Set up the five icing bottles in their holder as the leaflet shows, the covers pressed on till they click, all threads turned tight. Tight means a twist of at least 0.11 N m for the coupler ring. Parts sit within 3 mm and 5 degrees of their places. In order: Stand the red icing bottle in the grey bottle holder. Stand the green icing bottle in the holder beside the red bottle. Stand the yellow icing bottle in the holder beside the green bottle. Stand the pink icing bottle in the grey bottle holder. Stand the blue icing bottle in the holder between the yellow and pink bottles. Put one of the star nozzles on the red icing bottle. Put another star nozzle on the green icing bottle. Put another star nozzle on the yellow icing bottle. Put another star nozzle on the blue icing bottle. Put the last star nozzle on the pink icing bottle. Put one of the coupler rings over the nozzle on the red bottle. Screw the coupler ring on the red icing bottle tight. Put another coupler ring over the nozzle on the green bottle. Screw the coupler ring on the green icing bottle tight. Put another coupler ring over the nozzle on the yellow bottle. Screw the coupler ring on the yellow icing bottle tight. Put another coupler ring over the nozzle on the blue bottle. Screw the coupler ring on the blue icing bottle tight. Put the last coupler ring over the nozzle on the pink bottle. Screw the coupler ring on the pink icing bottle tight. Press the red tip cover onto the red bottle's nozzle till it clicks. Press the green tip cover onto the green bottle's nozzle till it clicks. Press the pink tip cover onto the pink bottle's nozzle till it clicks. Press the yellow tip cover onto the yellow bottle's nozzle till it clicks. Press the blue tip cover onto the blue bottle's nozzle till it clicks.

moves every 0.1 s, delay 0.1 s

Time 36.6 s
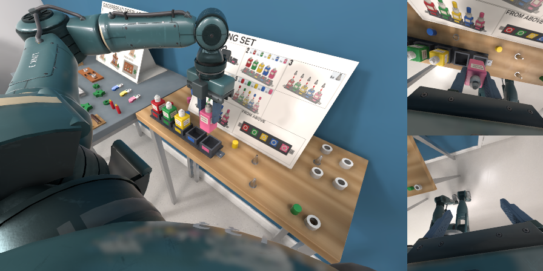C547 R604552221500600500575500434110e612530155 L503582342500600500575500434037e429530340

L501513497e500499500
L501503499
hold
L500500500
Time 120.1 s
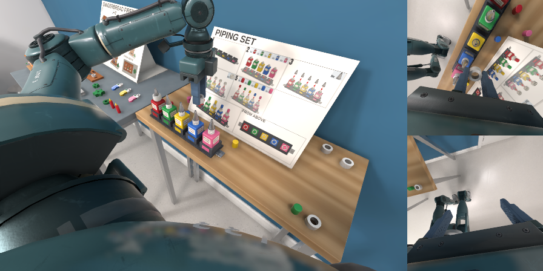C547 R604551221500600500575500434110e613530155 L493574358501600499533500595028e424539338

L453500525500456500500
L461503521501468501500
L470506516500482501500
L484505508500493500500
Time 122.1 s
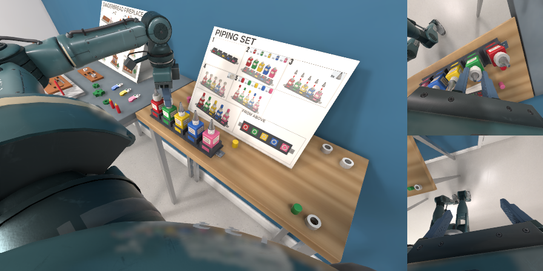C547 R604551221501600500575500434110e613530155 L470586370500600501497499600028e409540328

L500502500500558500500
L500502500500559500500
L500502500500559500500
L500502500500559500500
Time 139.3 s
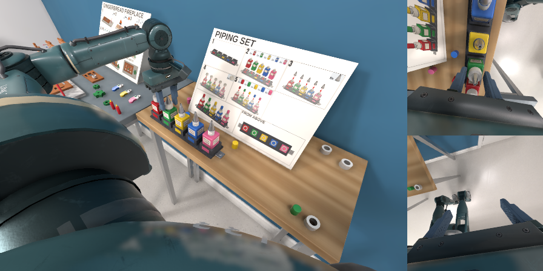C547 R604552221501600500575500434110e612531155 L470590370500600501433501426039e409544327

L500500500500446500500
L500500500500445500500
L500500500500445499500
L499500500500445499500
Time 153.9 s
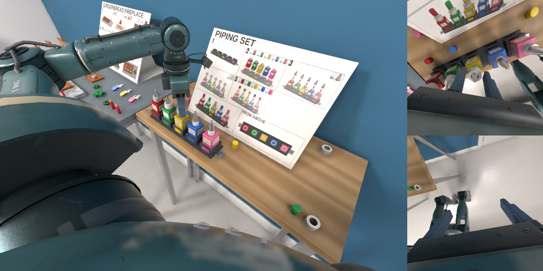C547 R604552221501600500575500434110e612530155 L482587359499600499528500404038e414543332

L499501500500439500500
L499500500501438500500
L500500500501438501500
L500500500501439501500
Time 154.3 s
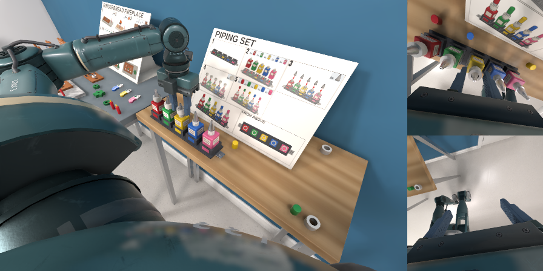C547 R604552221500600500575500434110e612530155 L481587359500600500591500460038e413542331

L500500501500439500500
L500500500501438500500
L500500500501438501500
L500500500501439501500
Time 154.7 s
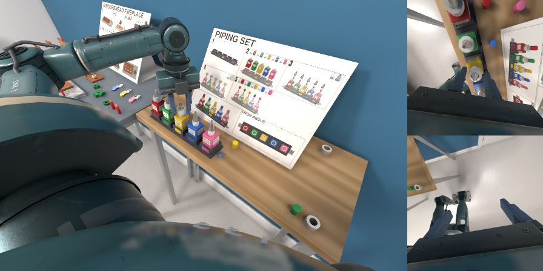C547 R604552221500600500575500434110e612530155 L481587359499600500589501545038e413543331

L500500500501438500500e500497501
L500500500501439500500
L500500500501443500500
L500500500500463501500
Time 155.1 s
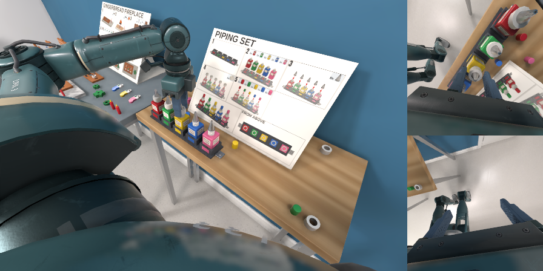C547 R604552221501600500575500434110e612530155 L481587359499600500521501598038e414542332

L500500500500485500500
hold
hold
L500500499500512500487
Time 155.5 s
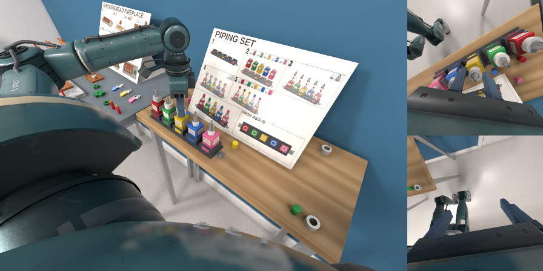C547 R604552221500600500575500434110e612530154 L481587359499600499488501599038e414543332

L500500500499526500500
L500500500499542500500
L500500500499554500500
L500500499499559499500
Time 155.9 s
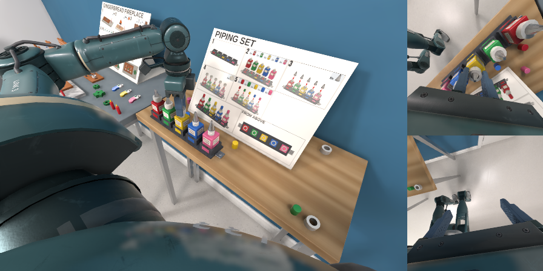C547 R604552221500600500575500434110e612530154 L481587359499600499522501598028e414543332

L500500499499560499495
L500500500499561499500
L500500500499561500500
L500500500499560500500
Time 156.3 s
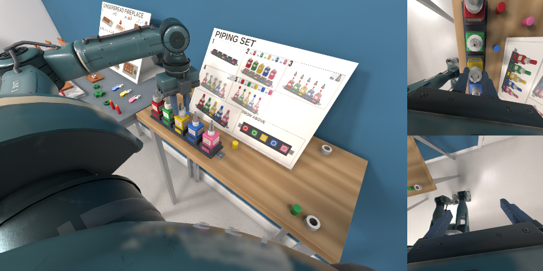C547 R604552221500600500575500434110e612530154 L481588359499600500588501547028e413543331

L500500499499560500500
L500500499498560499500e500497501
L500500500498560499500
L500501500499561499500
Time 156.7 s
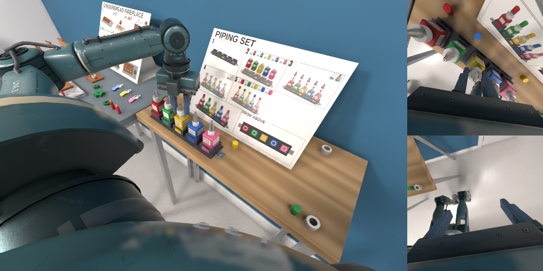C547 R604552221501600500575500434110e612530154 L481588359499600500593501463028e413543331

L501501499499561499500
L501501499499560500500
L501500499498560500500
L500500499498560499500
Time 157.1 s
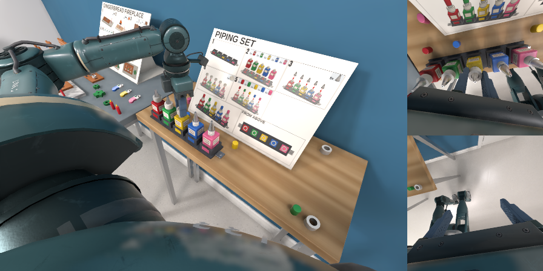C547 R604552221501600500575500434110e612530154 L481588359499600500532500405028e413543331

L500500499498560499500
L500500499498560499500
L500500499498561500500
L500500499498560500500
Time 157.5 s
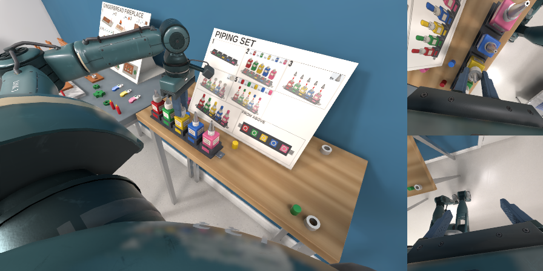C547 R604552221500600500575500434110e612530154 L481588359499600500448499415028e413543331

L500500499499560500500e499497501
L500500499499560500500
L500500499499560500500
L500500500498561500500
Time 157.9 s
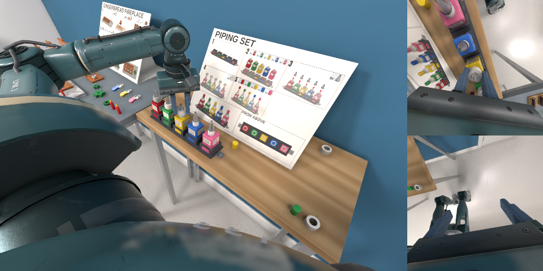C547 R604552221501600500575500434110e612530154 L482588359499600500401499484028e413543332

L500500500498561499500
L500500500498560499500
L500500499499556499500
L500500499499536499500
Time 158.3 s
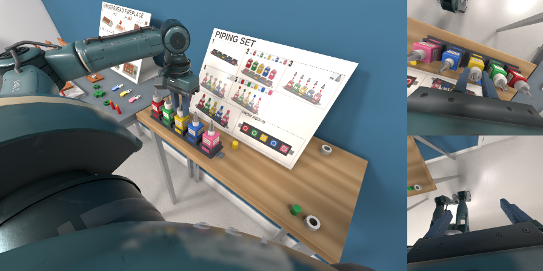C547 R604552221501600500575500434110e612530154 L481588359498600499424499566028e414543332

L500500499499514500500
hold
hold
L500500500500477500511
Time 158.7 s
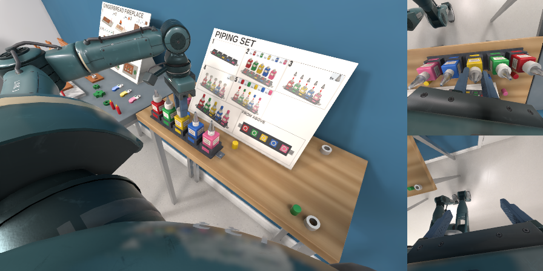C547 R604552221500600500575500434110e612530154 L481588359498600499449500586028e414543332

L500500500501454500500
L500500500501442500500
L500500500501441500500
L500500500501442500500
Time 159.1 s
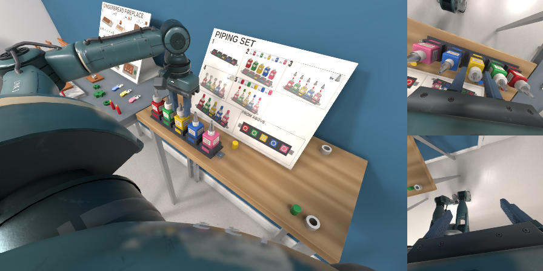C547 R604552221500600500575500434110e612530154 L481588359499600499413499549039e414543332

L500500500502442500500
L500500500502442501500e499497501
L500500500501442501500
L500499501501442500500
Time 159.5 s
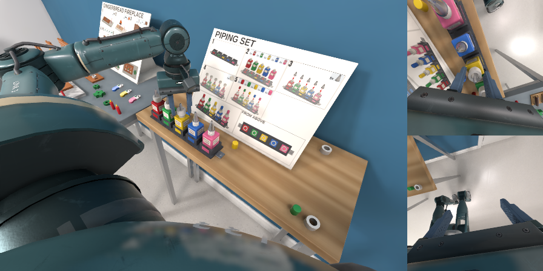C547 R604552221501600500575500434110e612530154 L481588359499600500405499468039e413543331

L500500500501443500500
L500500500501442500500
L500501500501442501500
L500500500501442501500
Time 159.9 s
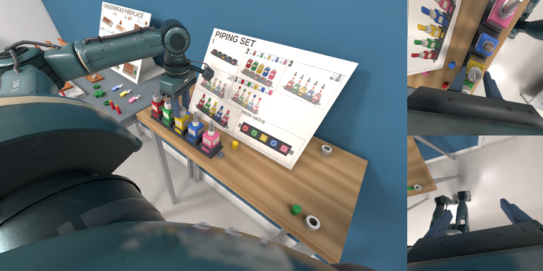C547 R604552221501600500575500434110e612530154 L481588359499600500461499408039e414543332

L500500500502442501500
L500500500502442500500
L500500500501442500500
L500500500501442500500
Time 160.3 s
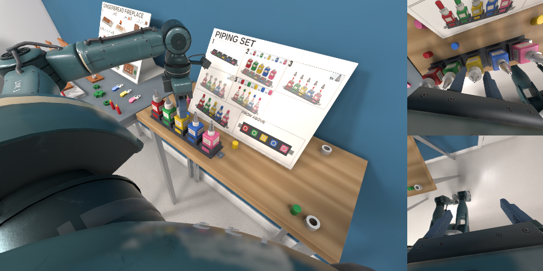C547 R604552221500600500575500434110e612530154 L481588359497600500542501409039e414543332

L500500500501443501500
L500500500501443501500e499497501
L500500500502442500500
L500500500502442500500
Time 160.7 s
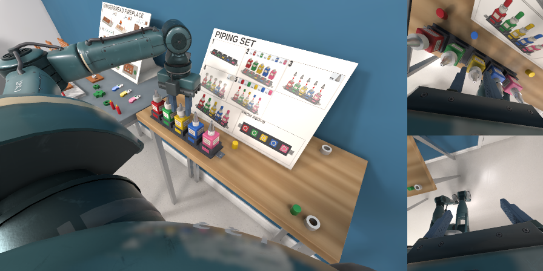C547 R604552221501600500575500434110e612530154 L481588359497600499595503470039e414543332

L500500499501441500500
L500500500501442500500
L500500500501442501500
L500500500501442501500
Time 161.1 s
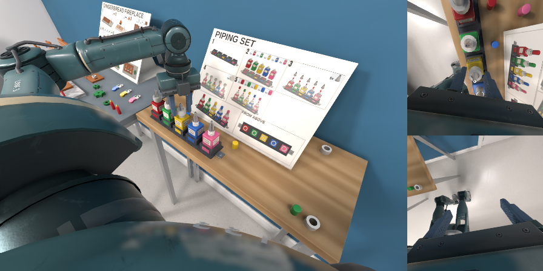C547 R604552221501600500575500434110e612530154 L481588359498600499586502551039e414543332

L500500500502442500500
L500500500502442500500
L500500500501445500500
L500500500501465500500
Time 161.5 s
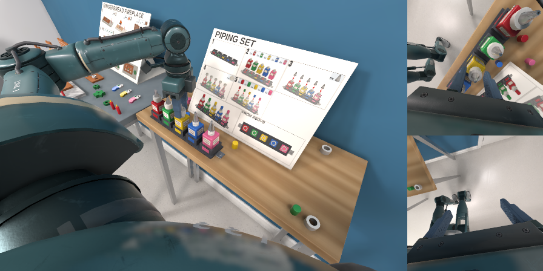C547 R604552221500600500575500434110e612530154 L481588359498600499520501598039e414543332

hold
L500500500500498500500
L500500500
L500500500500502500486
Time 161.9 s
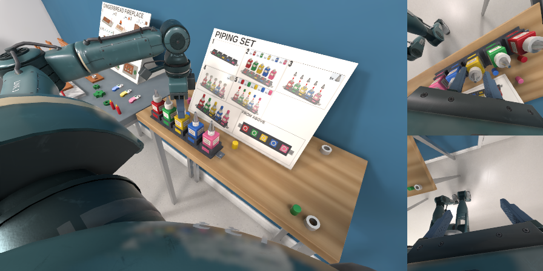C547 R604552221500600500575500434110e612530154 L481588359499600499488501599039e414543332

L500500500500513500500
L500500500500525500500
L500500500499541500500
L500500500499553500500
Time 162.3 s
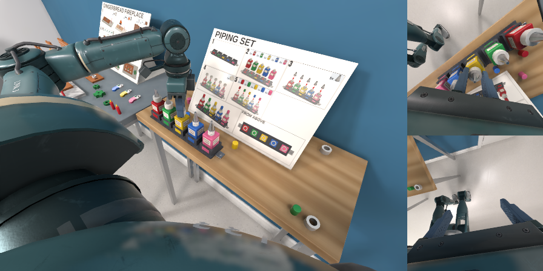C547 R604552221500600500575500434110e612530154 L481588359498600499506501600029e414543332

L500500499499559499495e499498500
L500500499499560499500
L500500499498560500500
L500500500498560500500
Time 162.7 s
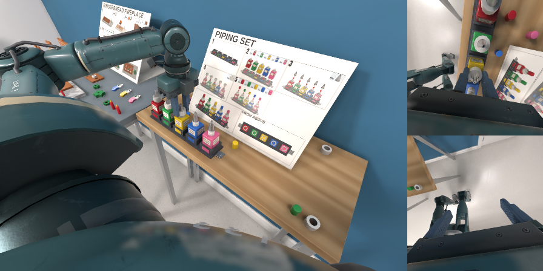C547 R604552221500600500575500434110e612530154 L481588359499600500576501565028e413543331

L500500500498560500500
L500500499499560500500
L500500499499560500500
L500500499498561499500
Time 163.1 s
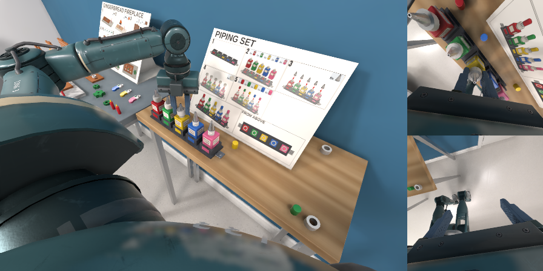C547 R604552221501600500575500434110e612530154 L481588359498600500599502484028e414543332

L500500500498560499500e499496501
L500500500499560499500
L500500500499561499500
L501500499499560499500
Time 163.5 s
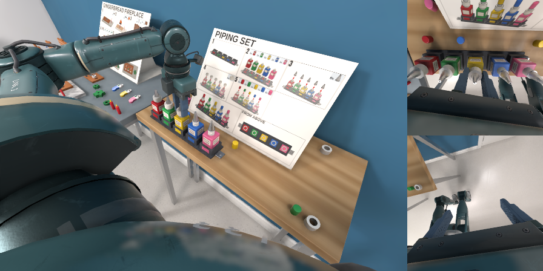C547 R604552221501600500575500434110e612530154 L481588359499600500551501414028e413542331

L501500499498560500500
L500500499498561500500
L500500499498560500500
L500500499498560499500
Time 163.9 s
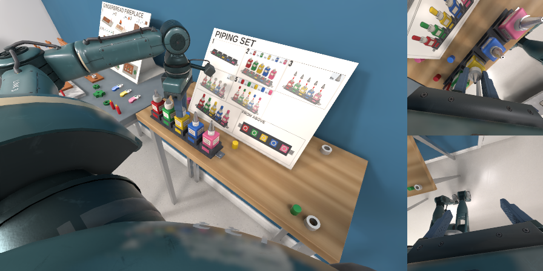C547 R604552221500600500575500434110e612530154 L481589359499600500467499406028e413543331

L500500499498560499500
L500500499498560500500
L500500499499560500500
L499500499499560500500
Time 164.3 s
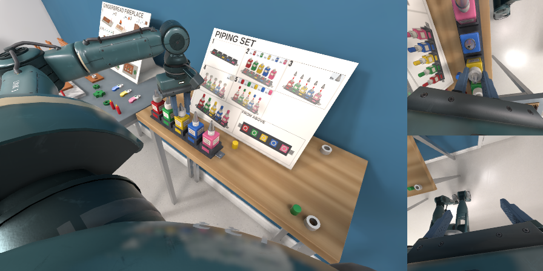C547 R604552221501600500575500434110e612530154 L482589359499600499407499464028e414543331

L499500500499560499500
L500500500499560499500
L500500500499560499500e500497501
L500500500499556500500
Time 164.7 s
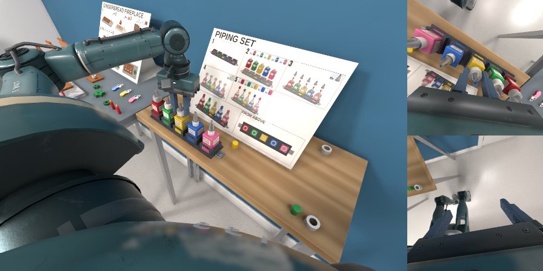C547 R604552221501600500575500434110e612530154 L481589359499600499412500548028e413543331

L500500500499536500500
L500500499499515500500
hold
hold
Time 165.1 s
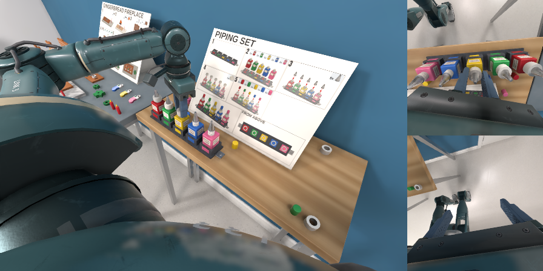C547 R604552221501600500575500434110e612530154 L481589359498600499449500586028e414543332

L500500499500476500511
L500500499500453500500
L500500500501443500500
L500500501501442500500
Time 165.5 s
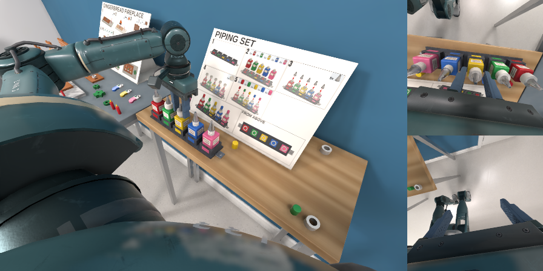C547 R604552221500600500575500434110e612530155 L481589359498600499425500566039e413543332

L501500501501442500500
L500500500501442501500
L500500500501442501500
L500500500502442501500
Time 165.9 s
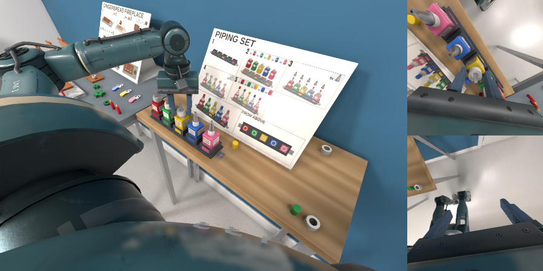C547 R604552221500600500575500434110e612530154 L481589359499600499401499488039e413543331

L500500500502442501500
L500500500501442500500
L500500500501442500500e499496501
L500500500501442501500
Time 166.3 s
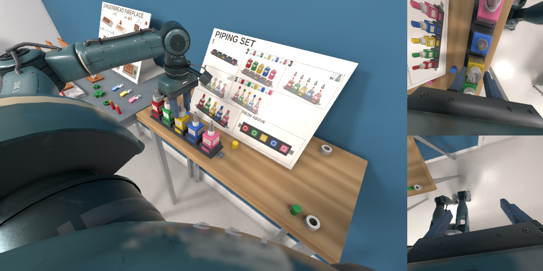C547 R604552221500600500575500434110e612530154 L481589359499600500442499418039e413544331

L500499500502442501500
L500500500501442501500
L500500500501442500500
L500500500501442500500
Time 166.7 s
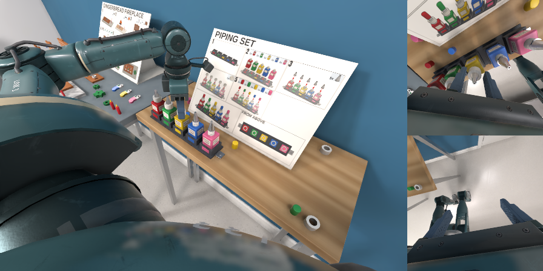C547 R604552221501600500575500434110e612530154 L481589359498600500522501402039e414543332

L500500500502442500500
L500500500502442501500
L500500500501442501500
L500500500501442500500
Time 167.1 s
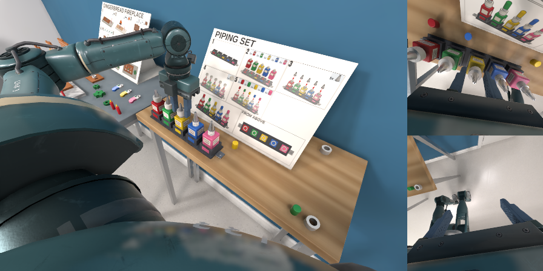C547 R604552221501600500575500434110e612530154 L481589359497600500587502451039e414543332

L500500500501442500500
L500500500501442500500
L500500500501442500500
L500500500501442501500
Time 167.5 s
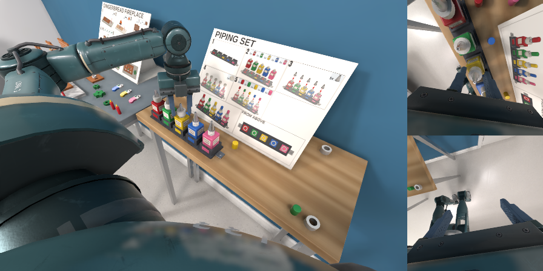C547 R604552221500600500575500434110e612530154 L481589359498600499595503533039e414544332

L500500500501442501500e500498501
L500500500502442501500
L500500500502442500500
L500500499501446500500
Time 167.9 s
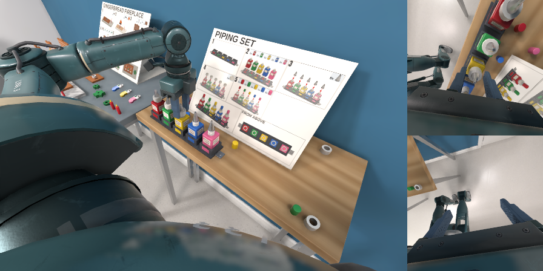C547 R604552221500600500575500434110e612530154 L481589359498600499539502592039e414543332

L500500500501466500500
L500500500500487500500
L500500500500498500500
hold
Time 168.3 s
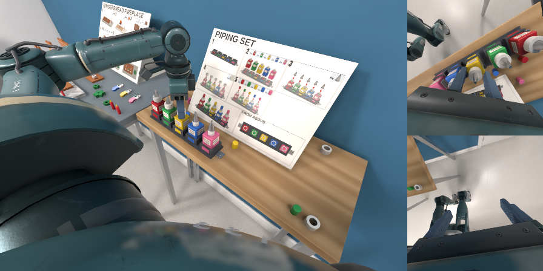C547 R604552221500600500575500434110e612530154 L481589359498600499488501599039e414543332

L500500500500502500486
L500500500500512500500
L500500500500525500500
L500500500499541500500
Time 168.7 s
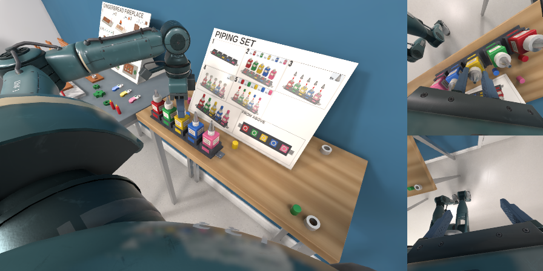C547 R604552221501600500575500434110e612530154 L481589359498600499495501600028e414543332

L500501500499553499500
L500500500499559499496
L500500499499560499500
L500500499498560499500e500497501
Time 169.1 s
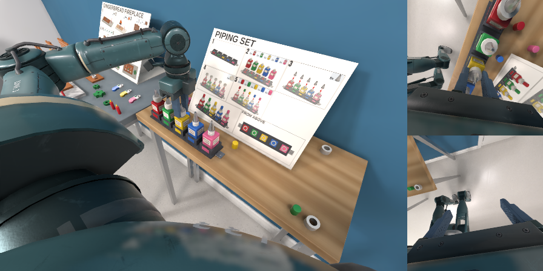C547 R604552221501600500575500434110e612530154 L481589359498600499560501580028e414543332

L500500499498560499500
L500501500498560499500
L500501500499560499500
L500501500499560499500
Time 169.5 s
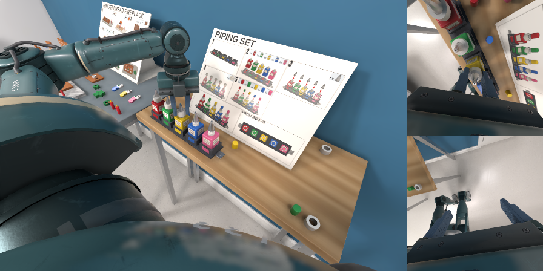C547 R604552221501600500575500434110e612530154 L481589359499600499600501506028e413543331

L501500499499560499500
L501500499498561499500
L500500499498560499500
L500500499498561499500
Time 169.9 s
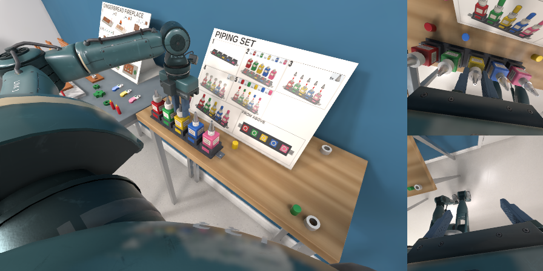C547 R604552221501600500575500434110e612530154 L481589359499600499569500428028e414543331

L500501499499560499500
L500501499498560499500
L500501499498560499500
L500500499498561499500e500498501
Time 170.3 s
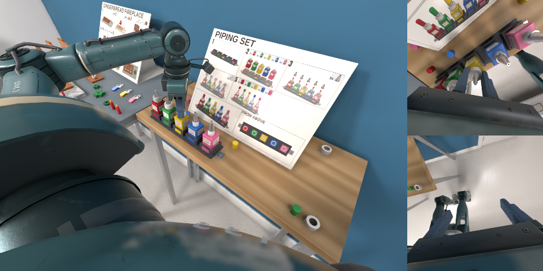C547 R604552221500600500575500434110e612530154 L481589359499600499489499401028e414544331

L500500499498560499500
L500500499498560499500
L499501499499560499500
L500501500499561499500
